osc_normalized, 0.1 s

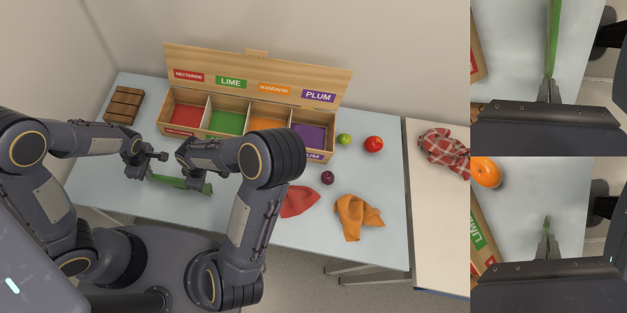R 340 -38 122, 0 0 -100, -100 1 0, 3. L 342 147 120, 0 0 -100, -100 1 0, 2. Base. Camera 40 -208 1003, 42 8 -90, 18 -98 0

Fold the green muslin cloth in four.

[0.029, 0.000, -0.019, 0.008, 0.014, -0.013, 0.89, 0.029, -0.005, -0.020, -0.014, 0.008, 0.006, 0.92, 0.000, 0.000, 0.000]
